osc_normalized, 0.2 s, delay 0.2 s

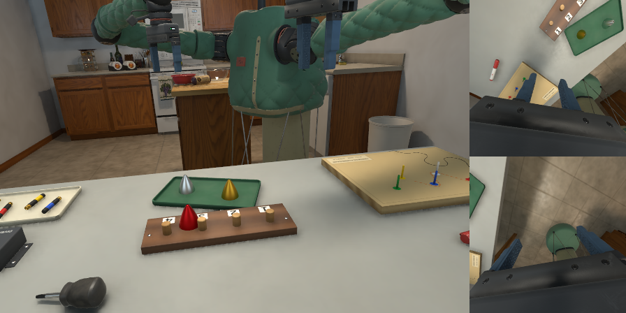R 635 98 1061, 0 0 -100, 0 -100 0, 110. L 677 637 1077, -1 0 -100, -18 -98 0, 45. Camera 1149 907 1102, -66 -67 -35, -70 71 -5

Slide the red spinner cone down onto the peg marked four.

[0.000, -0.002, 0.000, 0.000, 0.000, -0.001, -1.00, 0.235, -0.112, -0.153, -0.006, -0.005, -0.167, 0.19]
